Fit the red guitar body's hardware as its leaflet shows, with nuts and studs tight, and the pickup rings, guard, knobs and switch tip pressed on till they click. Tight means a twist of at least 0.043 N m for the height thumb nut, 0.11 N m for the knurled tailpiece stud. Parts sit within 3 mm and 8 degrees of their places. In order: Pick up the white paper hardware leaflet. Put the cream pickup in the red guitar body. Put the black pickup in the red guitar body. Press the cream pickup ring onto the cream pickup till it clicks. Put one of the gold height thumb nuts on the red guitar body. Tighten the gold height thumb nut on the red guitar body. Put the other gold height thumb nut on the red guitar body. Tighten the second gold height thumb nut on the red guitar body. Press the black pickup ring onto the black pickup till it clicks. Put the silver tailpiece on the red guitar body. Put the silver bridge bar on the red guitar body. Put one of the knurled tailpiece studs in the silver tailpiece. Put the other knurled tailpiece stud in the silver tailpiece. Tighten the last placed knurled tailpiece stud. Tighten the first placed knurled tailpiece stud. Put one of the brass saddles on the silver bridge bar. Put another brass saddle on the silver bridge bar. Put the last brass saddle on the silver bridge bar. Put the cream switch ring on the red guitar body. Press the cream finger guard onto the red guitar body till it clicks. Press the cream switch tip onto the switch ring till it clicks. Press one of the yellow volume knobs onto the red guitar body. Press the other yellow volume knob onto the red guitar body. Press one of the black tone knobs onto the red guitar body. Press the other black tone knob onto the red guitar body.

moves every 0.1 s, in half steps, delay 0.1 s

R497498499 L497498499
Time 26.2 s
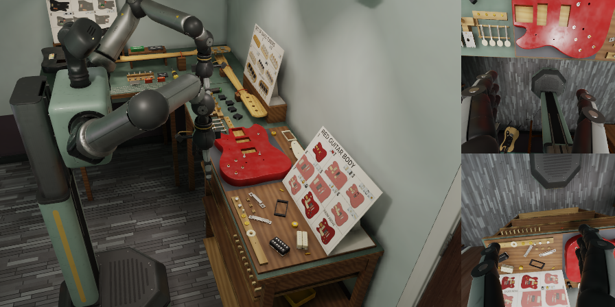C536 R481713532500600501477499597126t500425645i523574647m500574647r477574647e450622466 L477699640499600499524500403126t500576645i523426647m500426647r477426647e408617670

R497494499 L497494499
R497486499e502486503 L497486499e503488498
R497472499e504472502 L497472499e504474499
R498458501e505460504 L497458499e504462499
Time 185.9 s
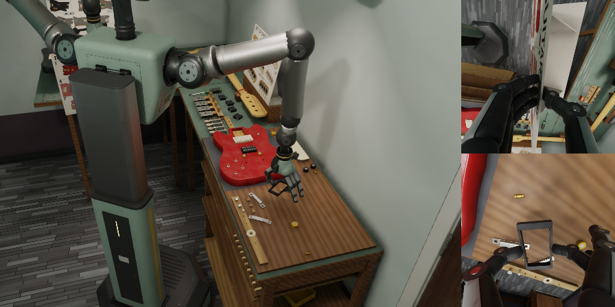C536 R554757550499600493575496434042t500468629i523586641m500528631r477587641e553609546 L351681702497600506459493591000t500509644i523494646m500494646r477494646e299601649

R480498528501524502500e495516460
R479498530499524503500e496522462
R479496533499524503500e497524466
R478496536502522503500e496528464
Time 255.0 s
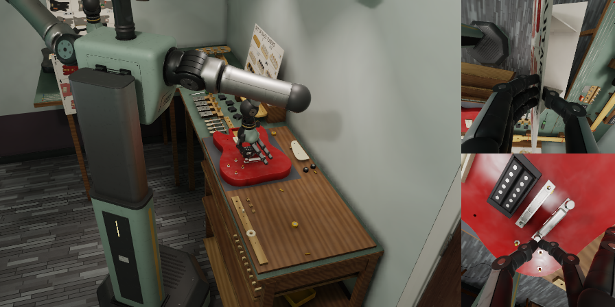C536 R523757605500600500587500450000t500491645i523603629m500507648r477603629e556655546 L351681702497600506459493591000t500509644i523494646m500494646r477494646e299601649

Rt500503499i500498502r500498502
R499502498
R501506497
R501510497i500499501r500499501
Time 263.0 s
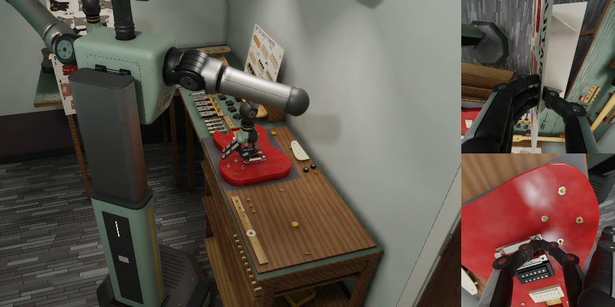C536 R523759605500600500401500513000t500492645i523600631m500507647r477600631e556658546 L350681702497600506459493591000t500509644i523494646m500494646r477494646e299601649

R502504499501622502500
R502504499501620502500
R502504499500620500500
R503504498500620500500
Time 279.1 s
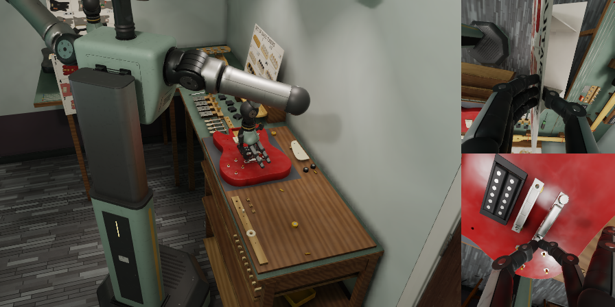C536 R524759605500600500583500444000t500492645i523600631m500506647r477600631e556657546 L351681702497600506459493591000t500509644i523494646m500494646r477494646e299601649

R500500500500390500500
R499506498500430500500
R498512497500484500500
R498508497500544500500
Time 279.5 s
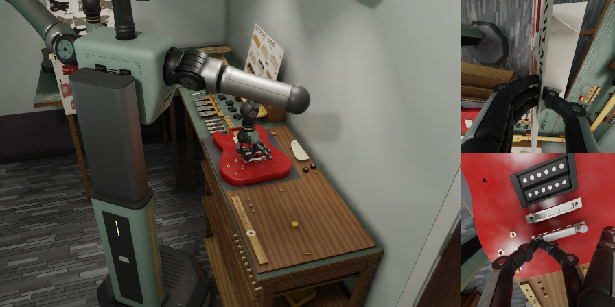C536 R524760605500600500600500504000t500492645i523600631m500506647r477600631e556657546 L351681702497600506459493591000t500509644i523494646m500494646r477494646e299601649

R498504497501594502500
R498504494501614502500
R498504494500618500500
R497504495500622500500
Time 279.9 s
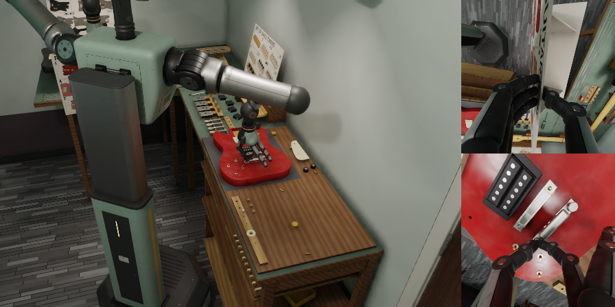C536 R524760605500600500581500441000t500492645i523600631m500506647r477600631e556657546 L351681702497600506459493591000t500509644i523494646m500494646r477494646e299601649

R497504495501622502500
R496504498501622502500
R496504498501620502500
R496504498501622502500
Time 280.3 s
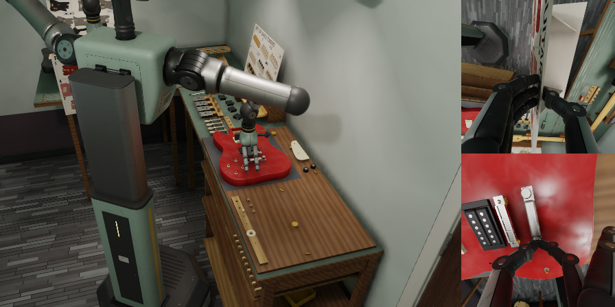C536 R523760605500600500506500400000t500492645i523600631m500507647r477600631e556658546 L351681702497600506459493591000t500509644i523494646m500494646r477494646e299601649

R497504499501620502500
R497504499500622500500
R498504501500622500500
R500504500501618502500
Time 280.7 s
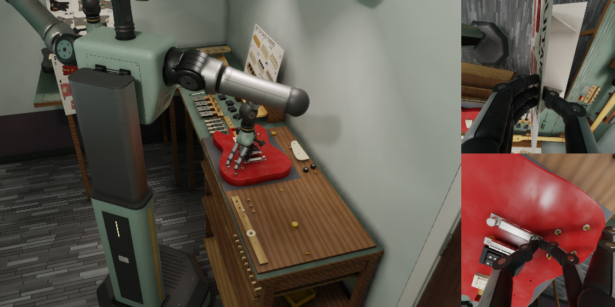C536 R523760605501600500426501433000t500492645i523600631m500507647r477600631e556658546 L350681702497600506459493591000t500509644i523494646m500494646r477494646e299601649

R500504500501620502500e501500504
R501504502501620502500
R501504502501620502500
R501504502500620500500
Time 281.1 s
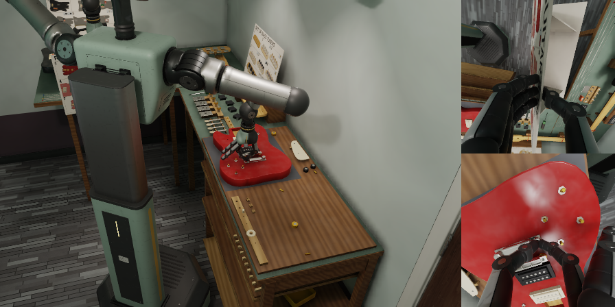C536 R523760605500600500401500514000t500492645i523600631m500507647r477600631e556659546 L350681702497600506459493591000t500509644i523494646m500494646r477494646e299601649

R503504501500624500500
R503504501502620499500
R503502498502618499500
R503504498501620502500
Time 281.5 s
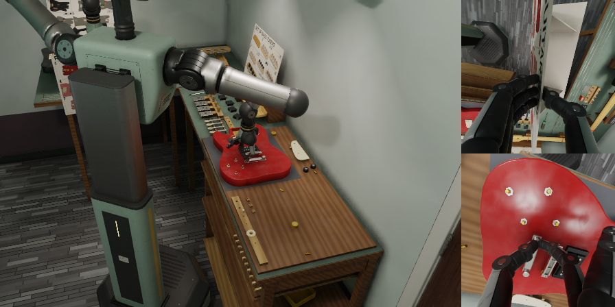C536 R523760606501600500449500586000t500492645i523600631m500506647r477600631e555660546 L350681702497600506459493591000t500509644i523494646m500494646r477494646e299601649

R502504496501622502500
R502504496501620502500
R501504497500618500500
R499504496500620500500
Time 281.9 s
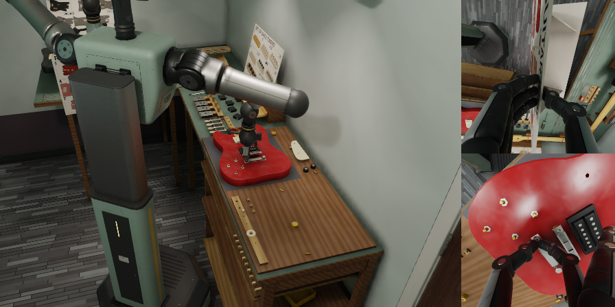C536 R524760605500600500534500594000t500492645i523600631m500506647r477600631e555660546 L351681702497600506459493591000t500509644i523494646m500494646r477494646e299601649

R502504496500614500500
R502504496500572500500
R501504494500526500500
hold
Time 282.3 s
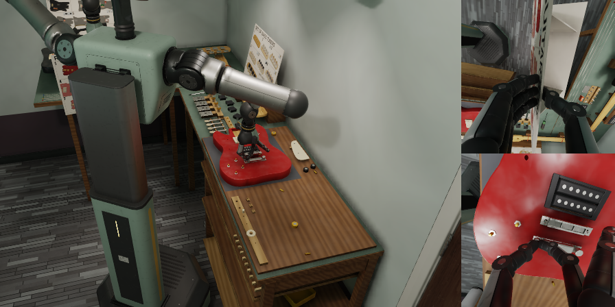C536 R523760606500600500583500555000t500492645i523600631m500506647r477600631e555660546 L350681702497600506459493591000t500509644i523494646m500494646r477494646e299601649

R501504494500502500500
hold
R501498494
R501494494500494500500
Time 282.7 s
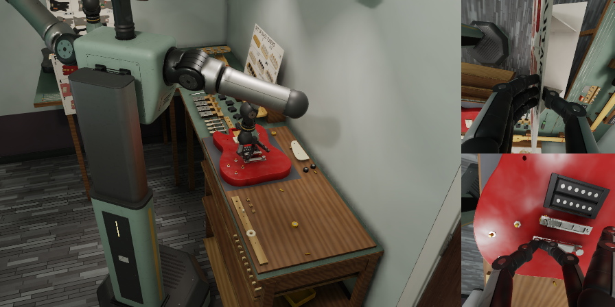C536 R523760606500600500584500555000t500492645i523600631m500506647r477600631e555660545 L350681702497600506459493591000t500509644i523494646m500494646r477494646e299601649

R501492497500454500500
R499494498500408500500
R499496498500388500500
R497498499500386500500
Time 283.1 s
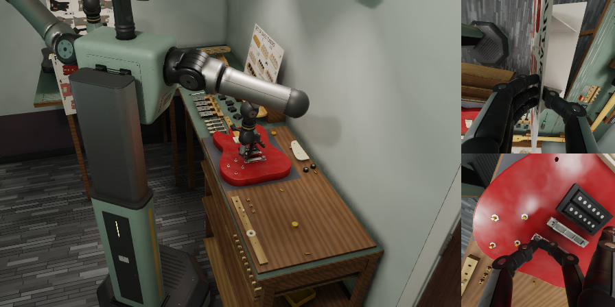C536 R524759605500600500551500586000t500492645i523600631m500506647r477600631e555659545 L351681702497600506459493591000t500509644i523494646m500494646r477494646e299601649

R497498499499384498500
R498500497499382498500
R498500497500382500500
R498498497500384500500e503492505
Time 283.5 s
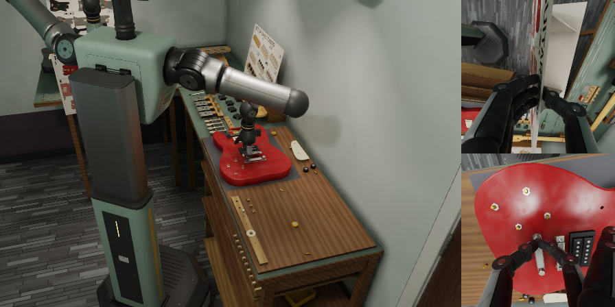C536 R523759605500600500477500597000t500492645i523600631m500506647r477600631e555660546 L351681702497600506459493591000t500509644i523494646m500494646r477494646e299601649

R499498498500382500500
R501498497500382500500
R499500496499380498500
R499500496499384498500
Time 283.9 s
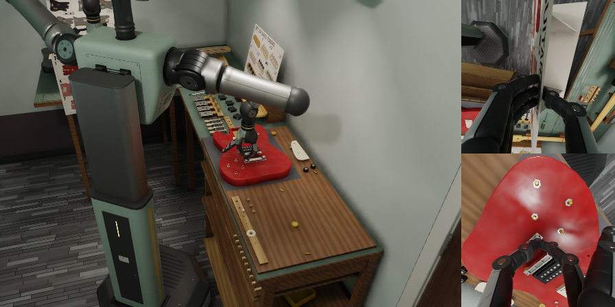C536 R523759605500600500406500535000t500492645i523600631m500506647r477600631e556658546 L351681702497600506459493591000t500509644i523494646m500494646r477494646e299601649

R499500496500384500500
R499500496500392500500
R498506497500430500500
R499512498500482500500
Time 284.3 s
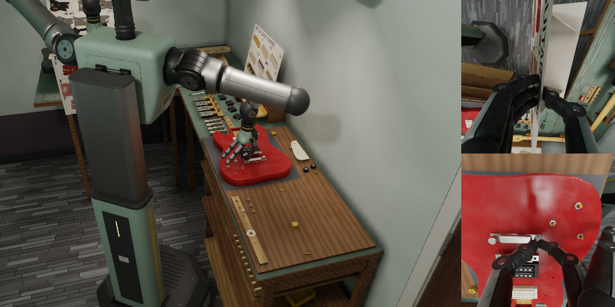C536 R523759605500600500410500457000t500492645i523600631m500506647r477600631e556658546 L351681702497600506459493591000t500509644i523494646m500494646r477494646e299601649

R500508500500544500500
R500504500502592499500
R501504502502614499500
R503504501501622502500
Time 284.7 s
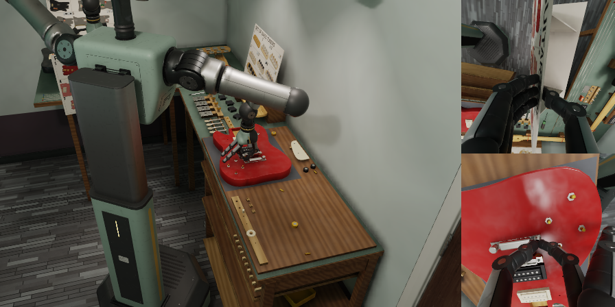C536 R523760605501600500400501495000t500492645i523600631m500506647r477600631e555659546 L350681702497600506459493591000t500509644i523494646m500494646r477494646e299601649

R503504501501620502500
R502504496500618500500
R502504496500618500500
R501504497501620502500
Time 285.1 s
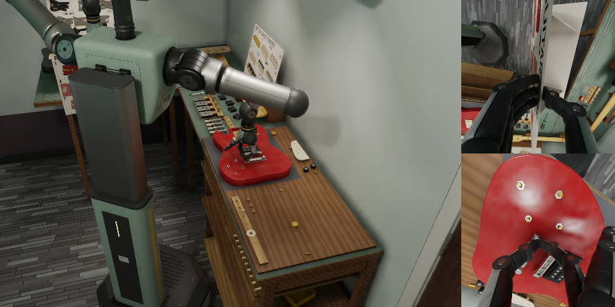C536 R523760605501600500433500574000t500492645i523600631m500507647r477600631e555660546 L350681702497600506459493591000t500509644i523494646m500494646r477494646e299601649

R502504496501618502500
R502504496501620502500
R499504496501620502500
R499504496500622500500
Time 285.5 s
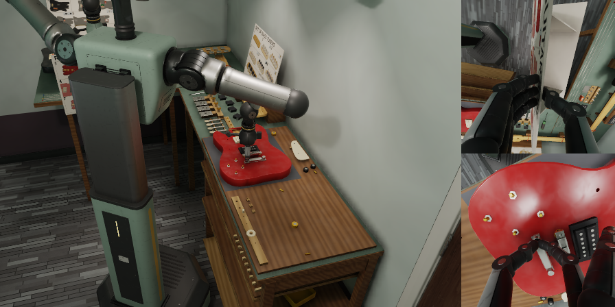C536 R524760605500600500514500599000t500492645i523600631m500507647r477600631e555660545 L351681702497600506459493591000t500509644i523494646m500494646r477494646e299601649

R501504497500618500500
R502504496501610502500e501496502
R502504496501570502500
R501504494500528500500
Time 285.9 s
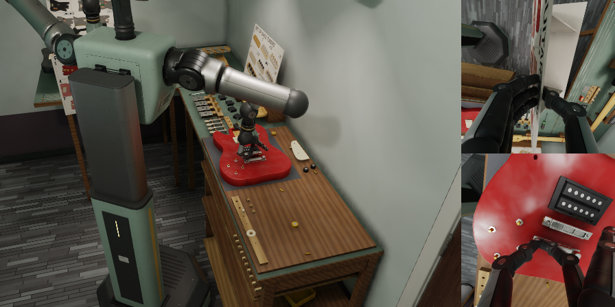C536 R523760606500600500581500559000t500492645i523600631m500506647r477600631e555660545 L350681702497600506459493591000t500509644i523494646m500494646r477494646e299601649

R501504494
hold
Rm500497499
R501498494t500499500m500500499
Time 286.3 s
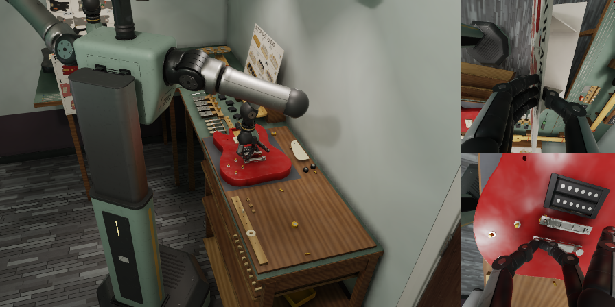C536 R523760606500600500584499555000t500492645i523600631m500506647r477600631e555660546 L350681702497600506459493591000t500509644i523494646m500494646r477494646e299601649

R501490494498494501500t500493500i500502498m500507500r500502498
R501488497500454500500t500489500m500511499
R499492498500410500500t500490500i500502498r500502498
R499496498500388500500i500503497r500503497
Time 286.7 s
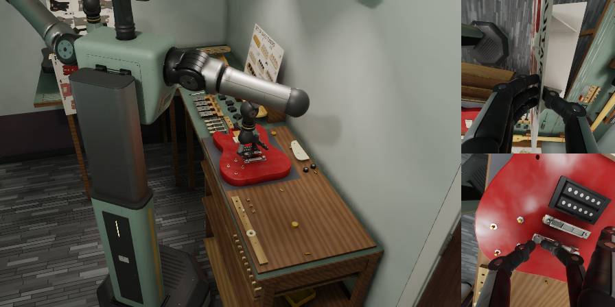C536 R524759605500600500569500572011t500485645i523600631m500513646r477600631e555659545 L351681702497600506459493591000t500509644i523494646m500494646r477494646e299601649

R497498499499384498500
R499498498499384498500
R499500498500384500500
R499500498500384500500
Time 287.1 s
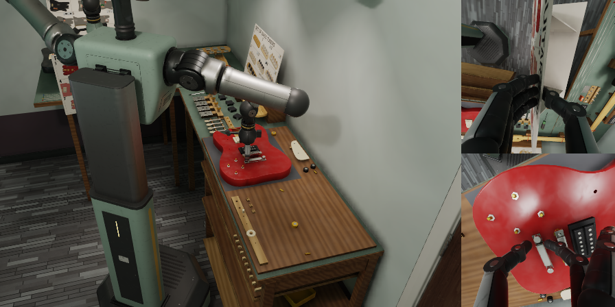C536 R523758605500600500490500599019t500481645i523600631m500517646r477600631e555659546 L351681702497600506459493591000t500509644i523494646m500494646r477494646e299601649

R498500497500386500500
R498498497500382500500
R499498496499384498500
R498498497499384498500
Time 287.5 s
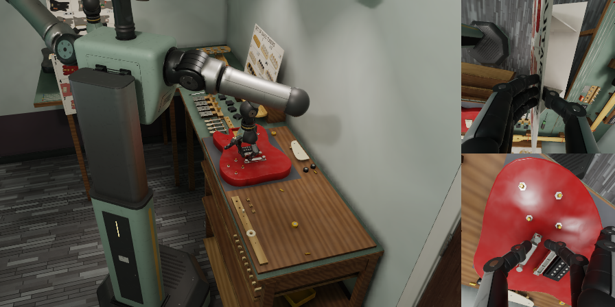C536 R523758605500600500418500557020t500480645i523600631m500518646r477600631e556658546 L351681702497600506459493591000t500509644i523494646m500494646r477494646e299601649

R498500497500384500500
R501500497500386500500
R502500496500386500500
R501498497500384500500
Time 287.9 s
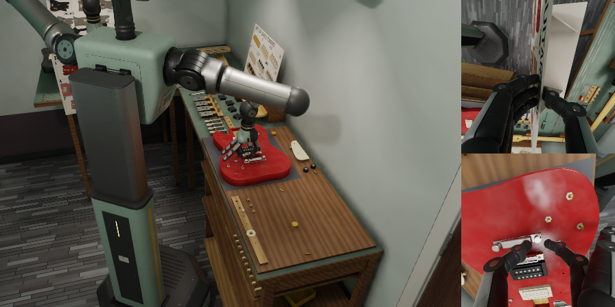C536 R523758605500600500403500475020t500480645i523600631m500518646r477600631e556658546 L351681702497600506459493591000t500509644i523494646m500494646r477494646e299601649

R499498496500384500500
R499500496499384498500
R501500497499384498500
R502498499500384500500
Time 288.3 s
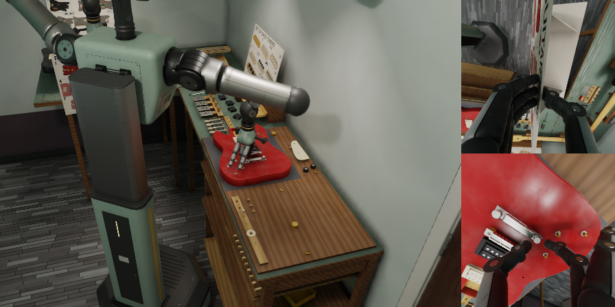C536 R523759604500600499456500410020t500480645i523600631m500518646r477600631e556658546 L351681702497600506459493591000t500509644i523494646m500494646r477494646e299601649

R502498499500388500500
R500502500497406499500
R499504498493428497500e500516522
R500506500492436495500
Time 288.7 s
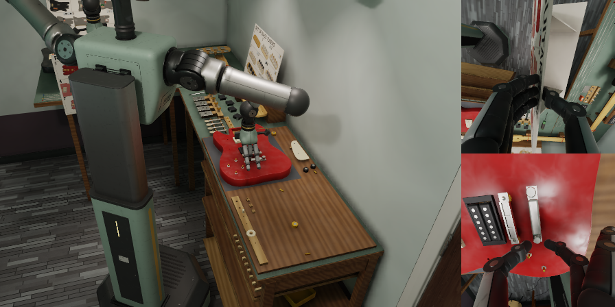C536 R523759605501600498530498405020t500480645i523600631m500518646r477600631e556659546 L351681702497600506459493591000t500509644i523494646m500494646r477494646e299601649

R498506501492442495500
R499510498493466497500r500504497
R501514497499488498500
Rr500502498
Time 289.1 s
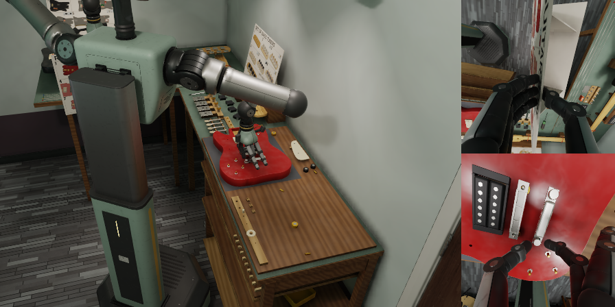C536 R523761605504600494560493420020t500480645i523600631m500518646r477602630e555663551 L351681702497600506459493591000t500509644i523494646m500494646r477494646e299601649

hold
R499500498
R499500498
Rt500502500i500502498m500499501
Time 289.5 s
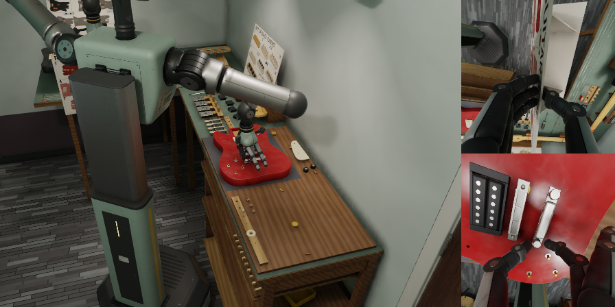C536 R523762605505600495560493420020t500480645i523600631m500518646r477603629e555663551 L351681702497600506459493591000t500509644i523494646m500494646r477494646e299601649

Rt500506500m500496501
Rm500495500
Rt500506500i500503497m500494500
Rt500502499m500497499
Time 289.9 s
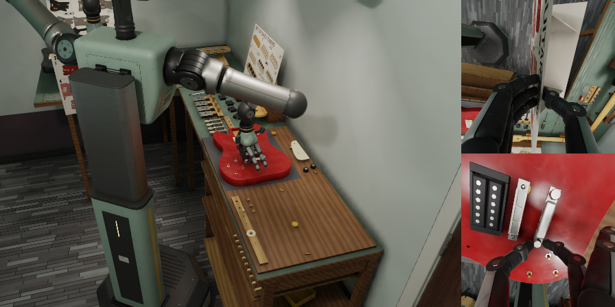C536 R523762605504600495560493420013t500484645i523599632m500515647r477603629e555663551 L351681702497600506459493591000t500509644i523494646m500494646r477494646e299601649

Rt500508496i500502498m500487494r500497502
Rt500519491i500499500m500472485r500494505
Rt500528484i500497502m500462474r500494505
Rt500525486i500496503m500469480r500494505
Rt500518491i500498502m500474485r500494505
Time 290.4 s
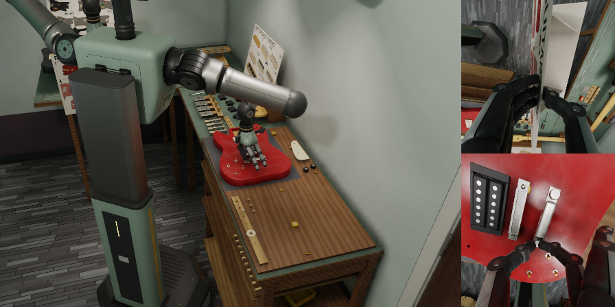C536 R523761605505600495560493420001t500489643i523595636m500508644r477598633e555663551 L350681702497600506459493591000t500509644i523494646m500494646r477494646e299601649

R499504498498504501500m500472483r500493505
R499504498498522501500t500516491i500501499m500471482r500493504
R499504498500540500500t500517491m500470481r500495503
R499504498500550500500t500518490i500498501m500470480r500494503
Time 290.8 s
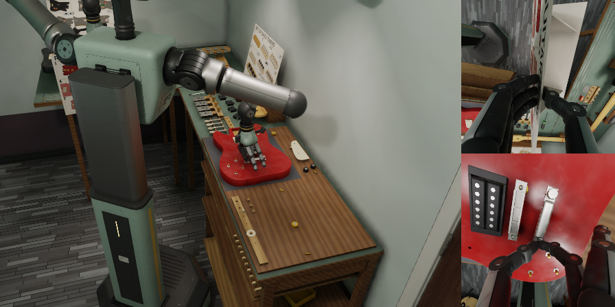C536 R523761605504600494554493416000t500492642i523592638m500507644r477590639e555663551 L350681702497600506459493591000t500509644i523494646m500494646r477494646e299601649

R499504498500554500500i500496502m500469479r500494504
R499504498501552502500t500519489i500495503m500468478r500494503
R499504498501552502500t500520489i500494503m500467477
R499504498500552500500t500520488i500494503m500466476r500497501
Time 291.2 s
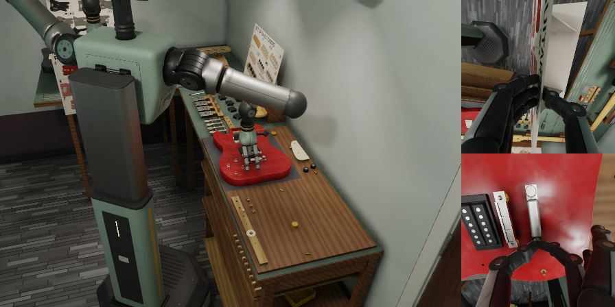C536 R523761605501600493520493402000t500492642i523588640m500507644r477583643e555663551 L350681702497600506459493591000t500509644i523494646m500494646r477494646e299601649

R499504498500550500500
R499504498500532500500t500522487i500495503m500464474r500498501
R501504497500512500500
hold
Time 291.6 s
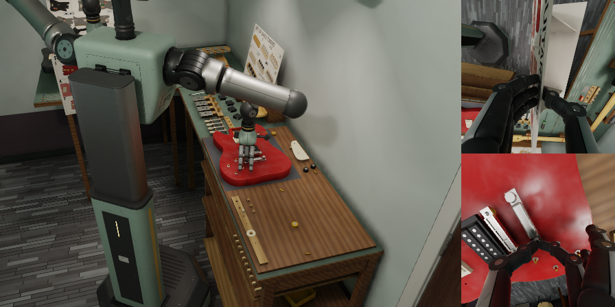C536 R523761605499600493489493401000t500492642i523582643m500507644r477580644e555663550 L350681702497600506459493591000t500509644i523494646m500494646r477494646e299601649

hold
R501500497500500500500
Ri500499500r500499501
hold
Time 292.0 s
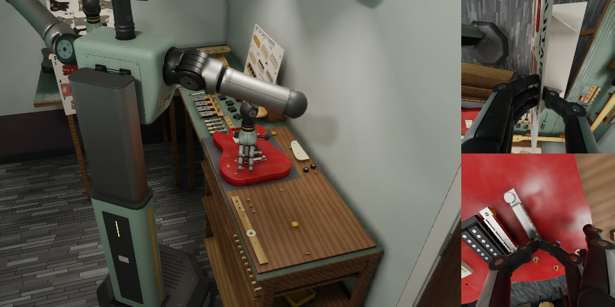C536 R523761605499600493489493401000t500492642i523579645m500507645r477579644e555663550 L350681702497600506459493591000t500509644i523494646m500494646r477494646e299601649

hold
R501498497500500500500
hold
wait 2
Rm500465474
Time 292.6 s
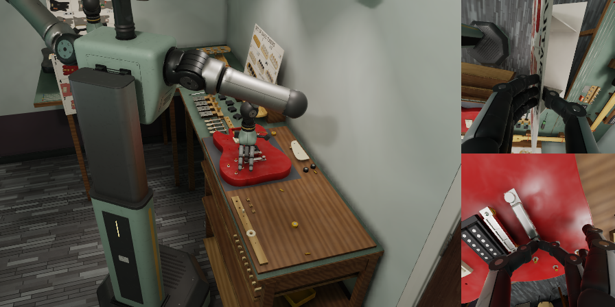C536 R523761605499600493490493401000t500492642i523579645m500507645r477578645e555663550 L351681702497600506459493591000t500509644i523494646m500494646r477494646e299601649

Rt500514492i500507497m500475484r500507496
Rt500499500i500514492m500496497r500514492
Rt500489503i500519488m500510502r500519488
Rt500487503i500516488m500513502r500516489
Rt500486503i500511491r500512491
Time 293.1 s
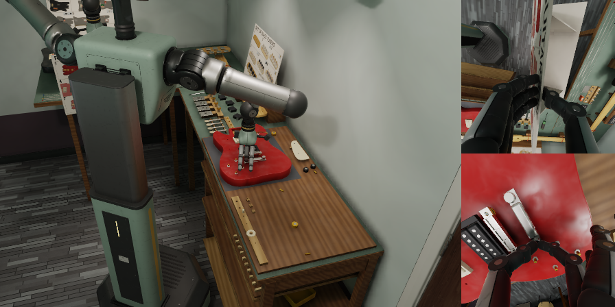C536 R523761605499600493490493401000t500490642i523591638m500507644r477591638e555662550 L350681702497600506459493591000t500509644i523494646m500494646r477494646e299601649

Rt500489502i500506495m500506501
R499500498t500497500m500501500
Rt500501500
R499496498500502500500
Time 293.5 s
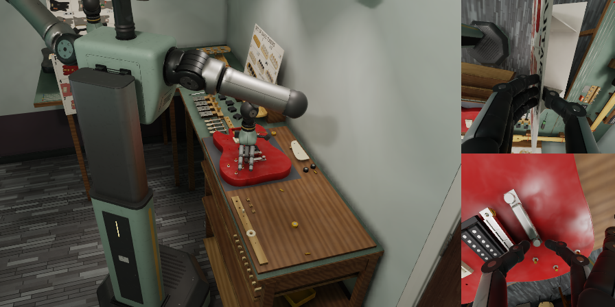C536 R523761605499600493489493401024t500477645i523603629m500519646r477603629e555663550 L351681702497600506459493591000t500509644i523494646m500494646r477494646e299601649

R499490498500504500500t500502500
R500480500
R502474499
R501482497
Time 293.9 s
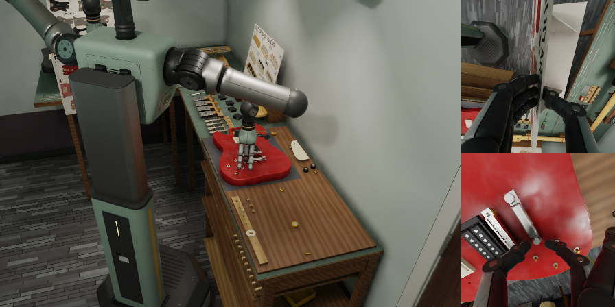C536 R523759605499600493488493401022t500479645i523603629m500519646r477603629e555662550 L351681702497600506459493591000t500509644i523494646m500494646r477494646e299601649

R498494497
hold
hold
R527500504509472499500t500502500m500498500
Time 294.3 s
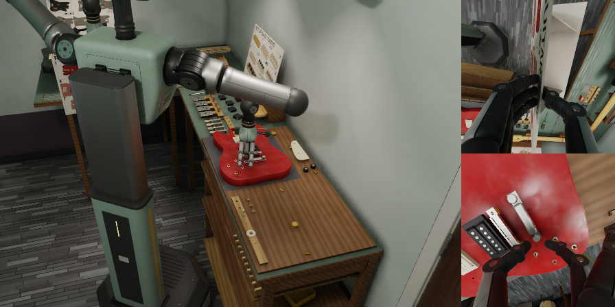C536 R523757605499600493488493401022t500479645i523603629m500518646r477603629e556661550 L351681702497600506459493591000t500509644i523494646m500494646r477494646e299601649

R554500510514442500500t500505500m500496500
R573498512510430501500t500505500m500496500
R575498516504430499500t500505500m500495500
R562498514503432501500t500505500m500495500
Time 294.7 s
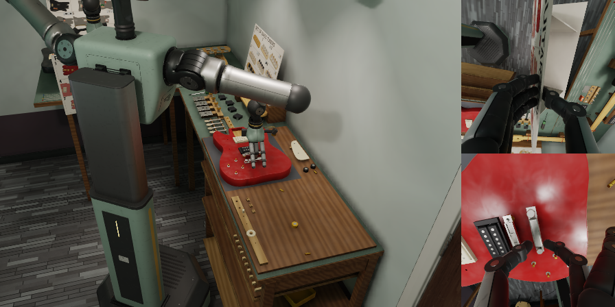C536 R533757607500600499522499402015t500483645i523603629m500515646r477603629e556655545 L350681702497600506459493591000t500509644i523494646m500494646r477494646e299601649

R545498511500436500500t500505500m500495500
R522498505500460500500t500505500m500495500
R504498499500486500500t500505500m500495500
Rt500505500m500495500
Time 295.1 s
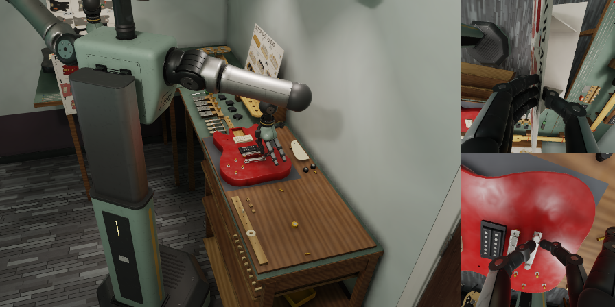C536 R543757610500600500559500419006t500488645i523603629m500511647r477603629e556653545 L351681702497600506459493591000t500509644i523494646m500494646r477494646e299601649

Rt500501499m500499499
Rt500502499i500498502m500498499r500499501
R501502497502500499500i500497503m500497499r500498502
R500506500i500497503
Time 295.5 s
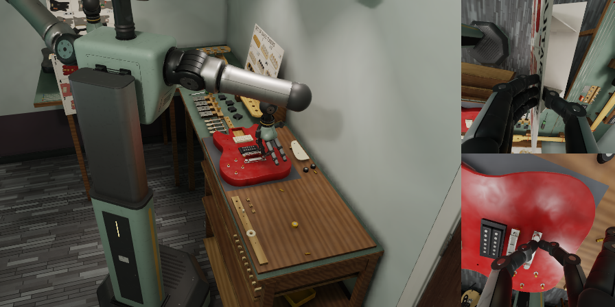C536 R543757610500600500561500421000t500491645i523602629m500507646r477603629e556653545 L351681702497600506459493591000t500509644i523494646m500494646r477494646e299601649

R499510498i500498501
R499512498500508500500r500499501
R499508498500546500500
R499502498500588500500
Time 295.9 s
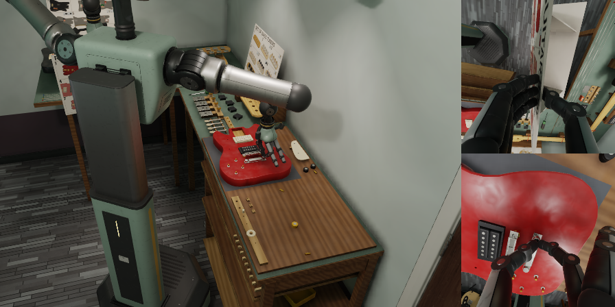C536 R543759610500600500559500420000t500491645i523597634m500506646r477601631e556654545 L351681702497600506459493591000t500509644i523494646m500494646r477494646e299601649

R499502498500608500500
R499502498500612500500
R498502497502610499500
R499502498503612501500m500498499
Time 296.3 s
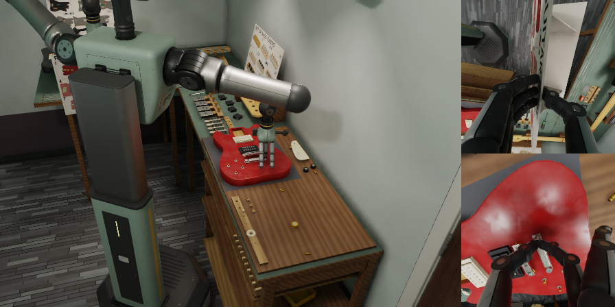C536 R543759610500600500502500400000t500492644i523595635m500507647r477600631e556655545 L350681702497600506459493591000t500509644i523494646m500494646r477494646e299601649

R499502498501612502500
R499502498500614500500
R497502499500612500500
R500502500501610502500
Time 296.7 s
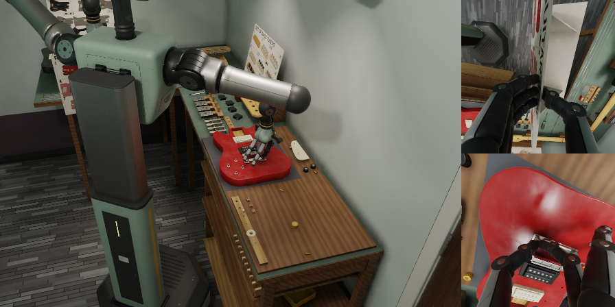C536 R543759610501600500420501440000t500492644i523595635m500507646r477600631e556655545 L350681702497600506459493591000t500509644i523494646m500494646r477494646e299601649

R500502500501614502500
R501502497500614500500
R501502497500610500500
R502502499500610500500
